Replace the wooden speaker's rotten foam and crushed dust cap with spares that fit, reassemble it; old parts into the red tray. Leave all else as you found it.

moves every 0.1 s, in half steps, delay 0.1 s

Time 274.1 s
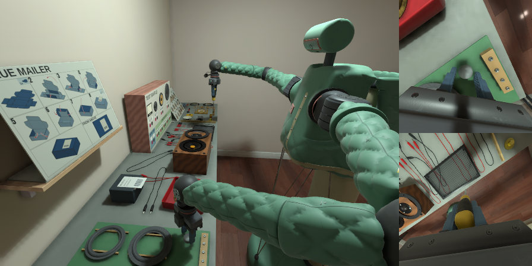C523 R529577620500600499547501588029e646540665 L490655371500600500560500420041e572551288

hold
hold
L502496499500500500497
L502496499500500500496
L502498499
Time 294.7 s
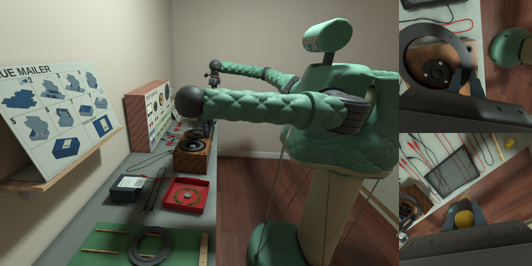C523 R529577621500600499547501588029e646540665 L512624531500600499588499452020e495538410

L499470470e502482480
L495474445500502500500
L490484420
L489496402503502501500
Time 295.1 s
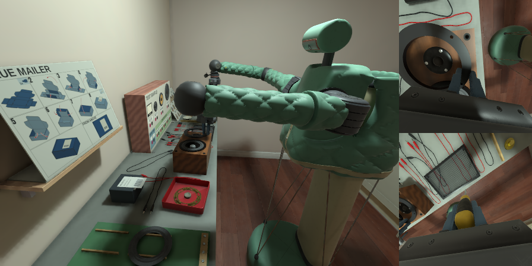C523 R529577621500600499547501588029e646540665 L510619520500600499588499452020e496533398

L486500394
L486500394
L489500407500502500500e518502417
L490502420e518500429
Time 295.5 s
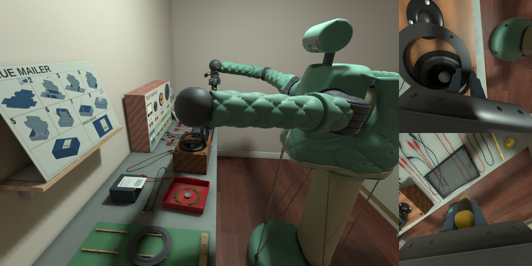C523 R529577620500600499547501588029e646540666 L507619498500600500587500451020e500534376

L493506446
L499510470
L500508488
L500502496500500500500
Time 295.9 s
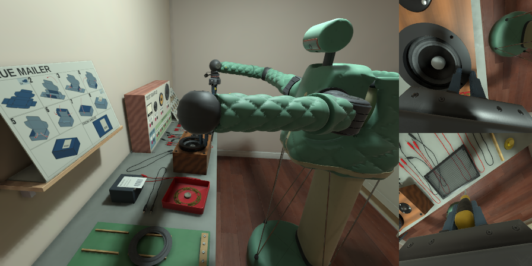C523 R529577621500600499547501588029e646540666 L506621490500600500587500450019e502534368

hold
hold
hold
L502500499
